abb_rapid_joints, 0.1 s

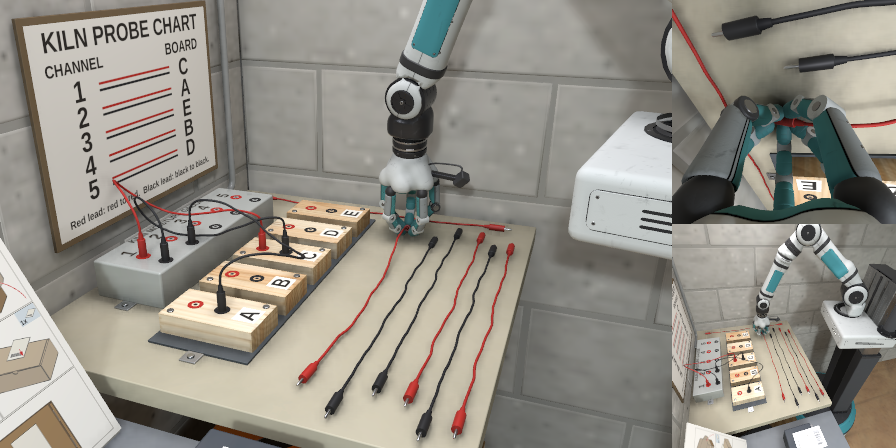R joints 14 42 115 -20 20 -33, 517 -141 15, 5 -13 -99, 79 61 -4, 9, tips 0 -13 144, 13 -7 144, 6 12 144, -6 8 143, -19 -6 144. Torso joints 767. Base. Camera 34 858 468, 50 -78 -38, -84 -54 0
MoveAbsJ [13.8,41.8,115.2,-19.8,19.6,-33.2], vmax, fine, tool0;
g_MoveTo 8.5;
Set_thumb [0.0,-12.6,144.2];
Set_index [12.9,-6.8,144.4];
Set_middle [6.1,12.5,144.3];
Set_ring [-5.9,8.5,143.3];
Set_little [-18.8,-6.0,143.7];
Set_torso [767.0];
Set_base [0.0,0.0,0.0];

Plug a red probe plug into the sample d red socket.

MoveAbsJ [14.4,40.9,114.9,-11.0,22.3,-42.8], vmax, fine, tool0;
g_MoveTo 0.0;
Set_thumb [0.0,-0.8,136.8];
Set_index [-5.0,1.4,132.1];
Set_middle [-2.7,-3.5,133.2];
Set_ring [3.3,-4.5,133.2];
Set_little [1.6,0.2,133.1];
Set_base [0.1,0.0,0.0];
